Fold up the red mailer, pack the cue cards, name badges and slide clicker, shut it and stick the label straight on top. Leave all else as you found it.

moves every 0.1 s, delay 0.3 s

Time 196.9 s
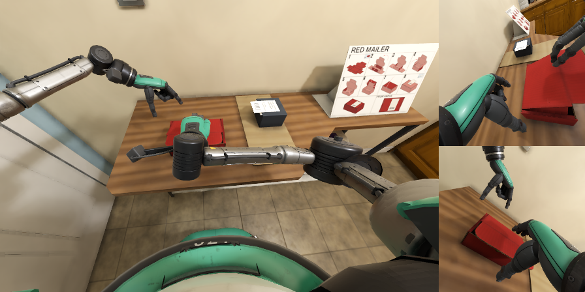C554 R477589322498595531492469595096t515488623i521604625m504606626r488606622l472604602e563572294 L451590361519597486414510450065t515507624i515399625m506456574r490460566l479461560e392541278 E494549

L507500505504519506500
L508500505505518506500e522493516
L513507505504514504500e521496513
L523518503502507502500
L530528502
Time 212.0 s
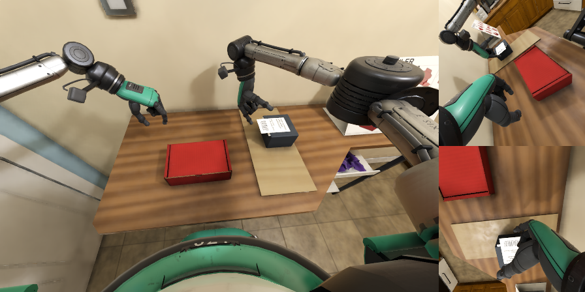C554 R534592351568547444463588530065t515493624i515602625m506543575r490540566l479539560e563536308 L447586335500600499401500489025t515481624i515425626m506456574r490460566l478461560e380535265 E494549

Rt500514500i500488500 L503499491
Rt500513500i500487500
Rt500510500i500488500
Rt500499500i500495500
R500499500t500506499i500492499m500500498r500501499l500500499
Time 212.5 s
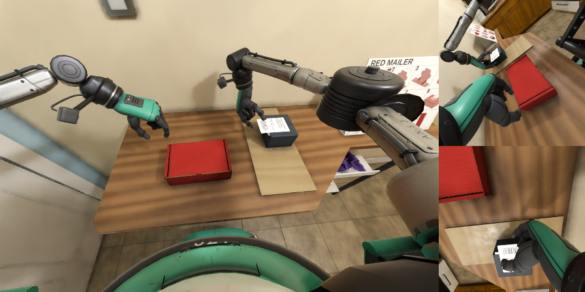C554 R534597352568547443464588530036t515512624i515585625m506543575r490540566l479539560e560540308 L450585323500600500401500489025t515481624i515425626m506456574r490460566l478461560e375535256 E494549

Rt500499500i500498500m500500499r500501500
Rt500503500i500496500
Rt500506499i500494499
Rt501519495i502481495m500500498r500500498l500500498
Rt500501500i500499500m500500501r500499500l500500501
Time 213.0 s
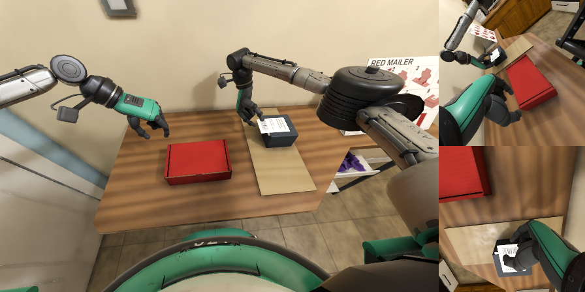C554 R534597352568547443464588530021t515521624i515572625m506543573r490541566l479539559e560540308 L450585323500600500401500489025t515481624i515425626m506456574r490460566l478461560e375535256 E494549

Ri499506502
Rr500500501l501500501
hold
hold
hold
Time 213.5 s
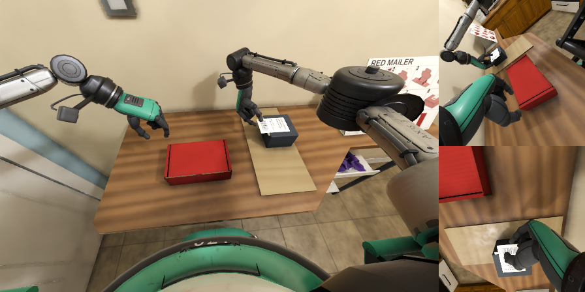C554 R534597352568547443464588530012t515528623i516566625m506543574r490540566l478539560e560540308 L450585323500600500401500489025t515481624i515425626m506456574r490460566l478461560e375535256 E494549

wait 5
R500501500
R500508500
R501515500
R504512500
R507505500
R509500500
R508499500
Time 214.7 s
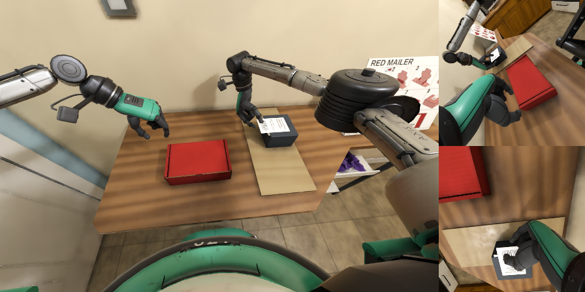C554 R534601352568547443464588530018t515524624i515570626m506543574r490540566l479539560e559541308 L450585323500600500401500489025t515481624i515425626m506456574r490460566l478461560e375535256 E494549

R505499500
hold
hold
R500500500
hold
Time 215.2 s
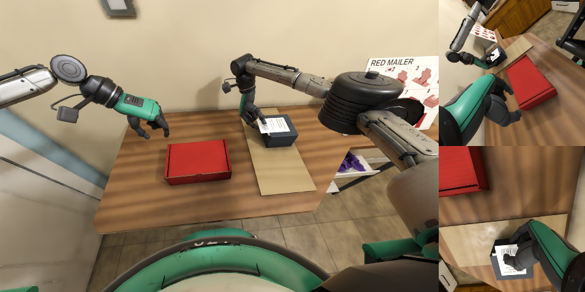C554 R537602352568547443464588530018t515524624i515570626m506543574r490540566l479539560e562542307 L450585323500600500401500489025t515481624i515425626m506456574r490460566l478461560e375535256 E494549

hold
hold
L500499499
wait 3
Rt500505500i500494500 L500500500
hold
Ri500493499
Rt500504500i501493500
Rt500504500
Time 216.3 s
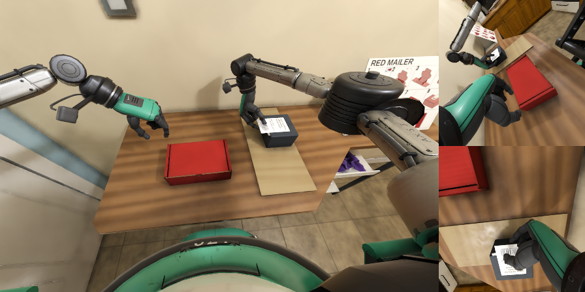C554 R537602352568547443464588530014t515526624i515567626m506543574r490540566l479539560e562542307 L450585322500600500401500489025t515481624i515425626m506456574r490460566l478461560e375535256 E494549

Ri501495500
Rt500504500i501494500
Rt500504500i500494500
Rt500504500i500494500
Rt500504500i500495499
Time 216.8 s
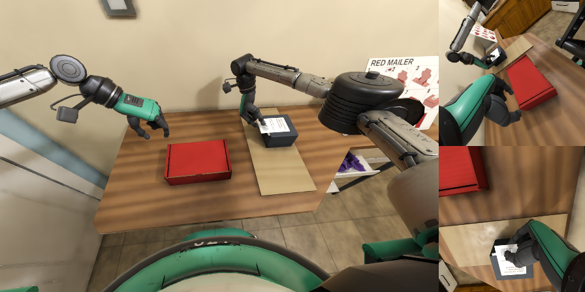C554 R537602352568547443464588530004t515532624i516558626m506543574r490540566l479539560e562542307 L450585322500600500401500489025t515481624i515425626m506456574r490460566l478461560e375535256 E494549

Rt500504500
Rt499504500
Rt500502499i501498499
Rt501506497i502492497m500500498r500500499l500500499
Rt501511496i502486495m500500497r500500497l500500497
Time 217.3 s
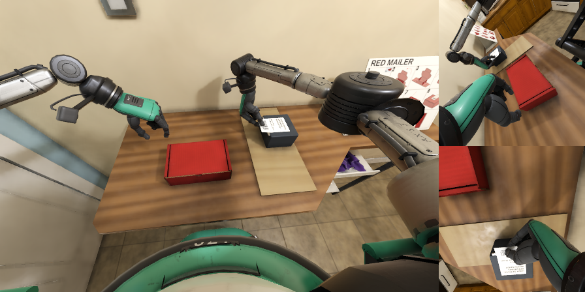C554 R537602352568547443464588530000t515537625i517551625m506543574r490540566l479539560e562542307 L450585322500600500401500489025t515481624i515425626m506456574r490460566l478461560e375535256 E494549

Rt501513495i502486494m500500497
Ri502487495m500500497r500500497
Rm500500497r500500497l501501498
Rt502513495m500500497l501501498
Rm500500497r500500497l501501498
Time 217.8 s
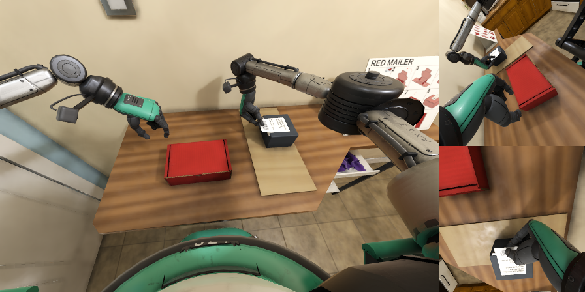C554 R537602352568547443464588530000t515538624i517549625m506543571r490540563l479539557e562542307 L450585322500600500401500489025t515481624i515425626m506456574r490460566l478461560e375535256 E494549

Rm500500497l500500498
Rm500500497r500501497l500500498
hold
R499498500m500500497r500501498l500501498
R499495500
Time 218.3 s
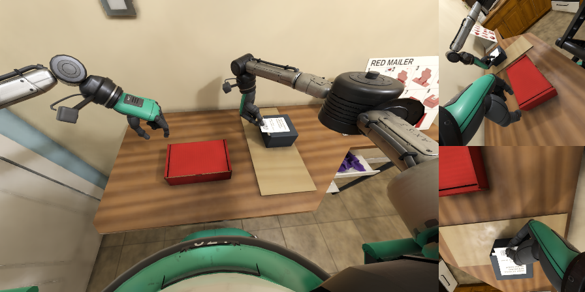C554 R537602352568547443464588530000t515538624i517549625m506544567r490540559l479540554e562542307 L450585322500600500401500489025t515481624i515425626m506456574r490460566l478461560e375535256 E494549

R498493500
R497492500t502513496m500501499r500501499l500501499
R496489499
R497485499
R499482500m500501500r499501499
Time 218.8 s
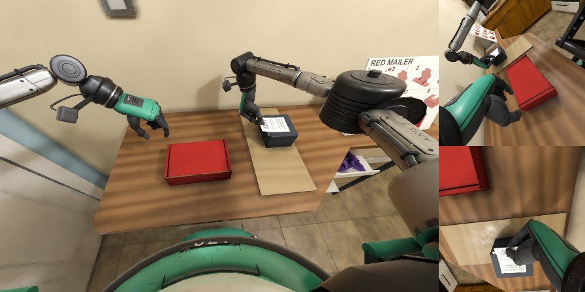C554 R537600352568547443464588530000t515538623i517548625m506544563r490541557l478541552e562541307 L450585322500600500401500489025t515481624i515425626m506456574r490460566l478461560e375535256 E494549

R499481500
R499480500e501488501
R499477500e502485501
R500475500e502482501
R500475499e502481501
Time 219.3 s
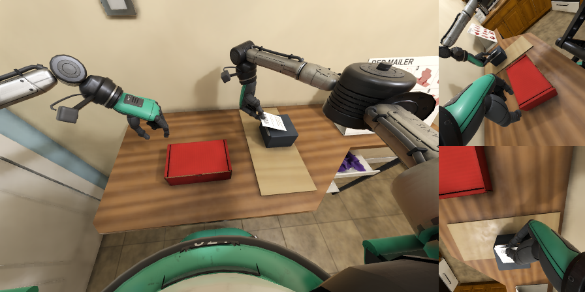C554 R536592352568547443464588530000t515539624i517549625m506545563r490542556l478542551e563538308 L450585322500600500401500489025t515481624i515425626m506456574r490460566l478461560e375535256 E494549

R494479496499496500500e499480500
R484487488498489501500e498483500
R476493482497483501500e494481500
R474496479496480501500e492482500
R474496479497480501500e491488501
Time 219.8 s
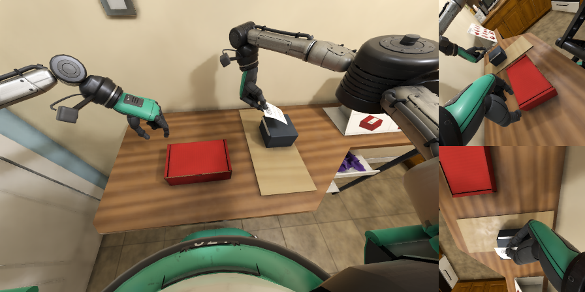C554 R534581351570547446462588528000t515539624i517549625m506545563r490543556l478542551e563529308 L450585322500600500401500489025t515481624i515425626m506456574r490460566l478461560e375535256 E494549

R474496479497481501500e490488500
R474497480496481501500e486487500
R475498480496481500500
R475499479496481500500
R475499479497481500500
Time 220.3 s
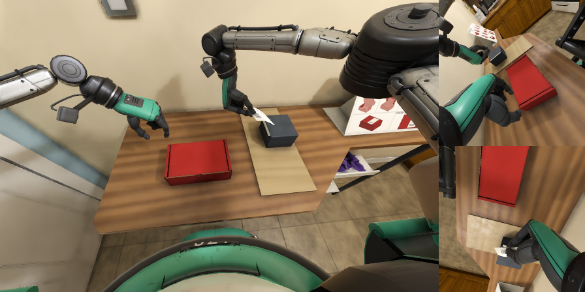C554 R521578341584545471455589508000t515539624i517549625m506545563r490543556l478542551e559521308 L450585323500600500401500489025t515481624i515425626m506456574r490460566l478461560e375535256 E494549

R476500479497481500500
R476501479496481499500t503513495r500501500
R476503479496481499500
R476504479496481499500e481497498
R476505479497481499500e479498498
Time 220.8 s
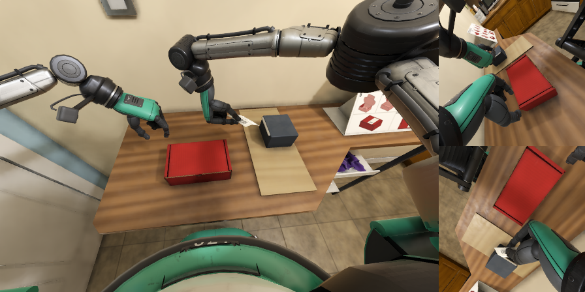C554 R509578331590544499456589486000t515539624i517549625m506545563r490543556l478542551e552518308 L450585322500600500401500489025t515481624i515425626m506456574r490460566l478461560e375535256 E494549

R476505479497481498500
R477506479497480498500
R477506480497480498500e480509497
R477508479497481498500e481520498
R478509479498481498500e483526498
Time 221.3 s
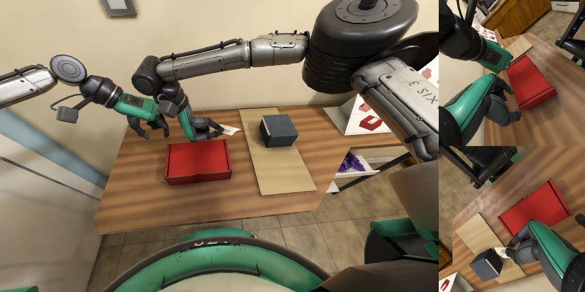C554 R496581322587542528468589467000t515539624i517549625m506545563r490543556l478542551e541518308 L450585322500600500401500489025t515481624i515425626m506456574r490460566l478461560e375535256 E494549

R478510479498481497500e481524496
R478508480498481497500e479521494
R482511484498485498500e484519494
R491515492499492499500e492519496
R499513498e498515498
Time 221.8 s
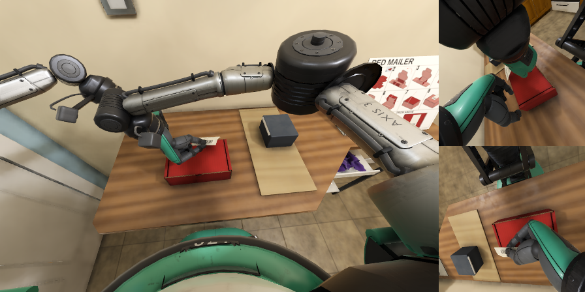C554 R484585312574540554486588454000t515539624i517549625m506545563r490543556l478542551e531528306 L450585322500600500401500489025t515481624i515425626m506456574r490460566l478461560e375535256 E494549

R501508500
hold
hold
hold
hold
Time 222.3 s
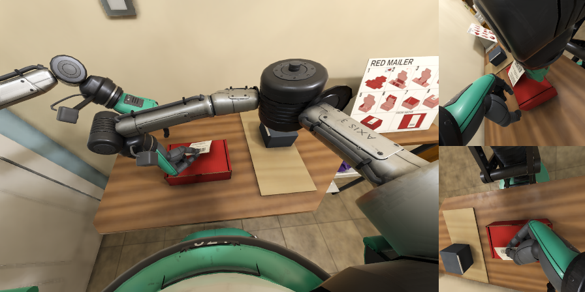C554 R480590309568540561492587452000t515539624i517549625m506545563r490543556l478542551e527536304 L450585323500600500401500489025t515481624i515425626m506456574r490460566l478461560e375535256 E494549

L515504503494503500500
R501499500500500501500t504513496 L529508506489506500500e520504536
R502499501499500504500 L536511507486508500500e527505543
R503499502499499508500 L536511507486507500500
R504498501499499510500 L537512506486507500500
R503499500499499509500 L538512506487507500500
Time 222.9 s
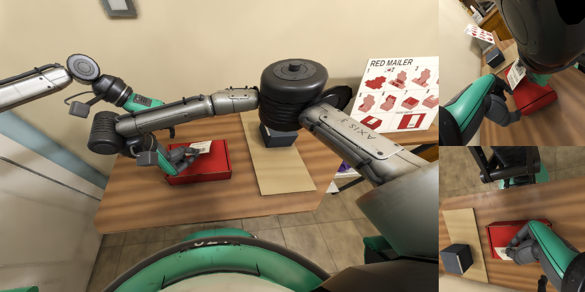C554 R480590309568540562492587452000t515539624i517549625m506545563r490543556l478542551e527536305 L456587323500600492400500493025t515481624i515425626m506456574r490460566l478461560e380536263 E494549

R502507499499500506500 L539515506491505499500
R501514499 L538517505495503499500e531510522
R500516498 L524512503498501500500e519504513
R500514496e500513498
R500513494e501516498
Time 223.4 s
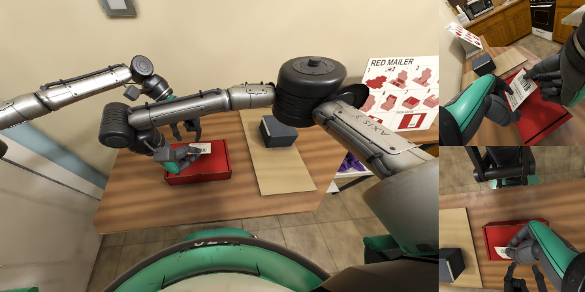C554 R481590309561550562481585450000t516539624i517549625m506545563r490543556l478542551e534536307 L473592325498595470400499505025t515481624i515425626m506456574r490460566l478461560e397541282 E494549

R500512494e501515497 L499501499
R501508497 L500509500
L500516500
L500517500
L500512500
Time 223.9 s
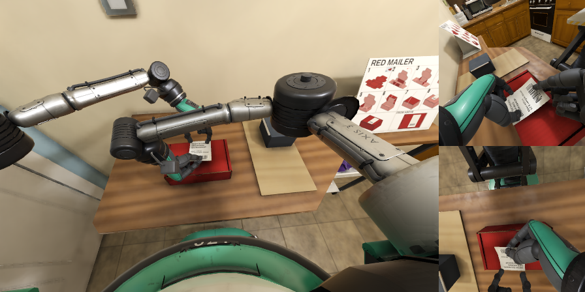C554 R481599307561551561480584450000t516539624i517549625m506545563r490543556l478542551e535543306 L482596326497595468400499507025t515481624i515425626m506456574r490460566l478461560e402542286 E494549

L500506500
hold
hold
hold
L500496500
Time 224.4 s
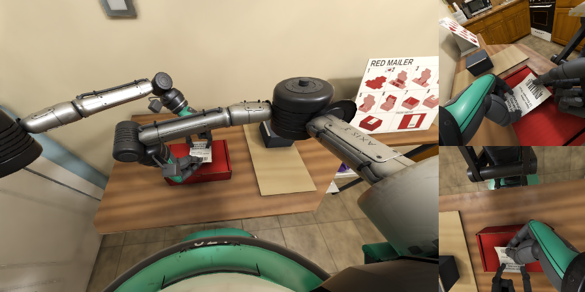C554 R481600307561551561480584450000t516539624i517549625m506545563r490543556l478542551e535544306 L482603326497595468400500507025t515481624i515425626m506456574r490460566l478461560e403545285 E494549

R500500499 L500493500
R500499497
R500499495
R501500494
R501500494 L500499500
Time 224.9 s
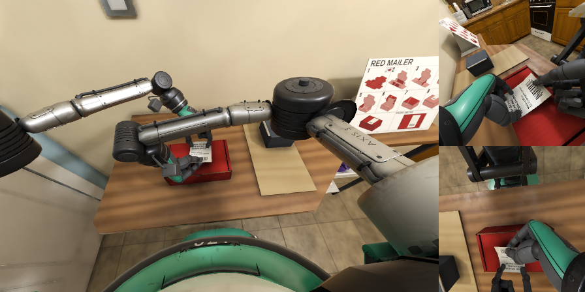C554 R481600307561551561480584450000t516539624i517549625m506545563r490543556l478542551e535544306 L481602326497595468400500506025t515481624i515425626m506456574r490460566l478461560e403545285 E494549

hold
hold
hold
R500500499500497500500 L500501499
R501500499500495500500 L500502499
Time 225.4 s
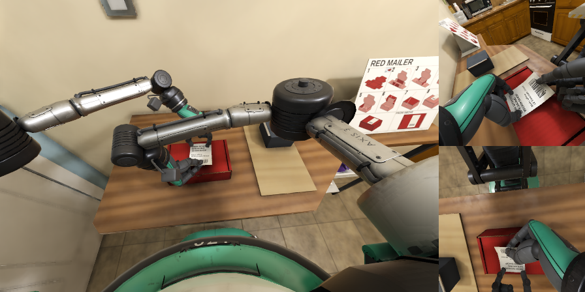C554 R481600305561551561480584450000t516539624i517549625m506545563r490543556l478542551e535544305 L481601327497595468400500506025t515481624i515425626m506456574r490460566l478461560e403545285 E494549

L500503500
L500504500
L500505500
L500504500
L500502500
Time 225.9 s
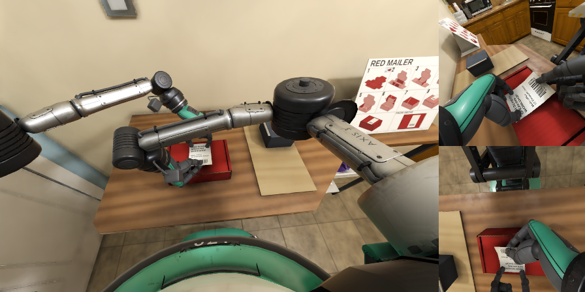C554 R482600305558550564482584450000t516539624i517549625m506545563r490543556l478542551e535544306 L481602326497595468400500507025t515481624i515425626m506456574r490460566l478461560e403545285 E494549

hold
hold
L500502499t500501501
L500504499
hold
hold
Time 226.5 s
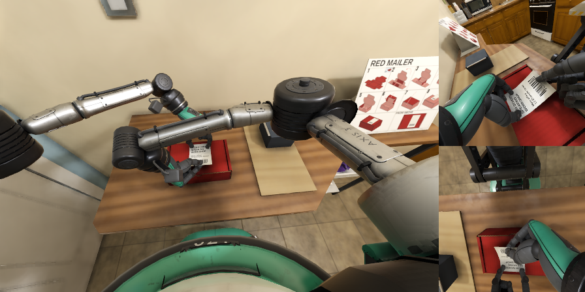C554 R481600305558551564482584449000t516539624i517549625m506545563r490543556l478542551e535544306 L481603327498595468400500507025t515481624i515425626m506456574r490460566l478461560e403546285 E494549

Rt503510497i502491497 Li500500499
Rt501503499i501497499
Rt500499500i499500500
Rt500499500i499501501 L500504499i500499500
Rt500499500i499503501
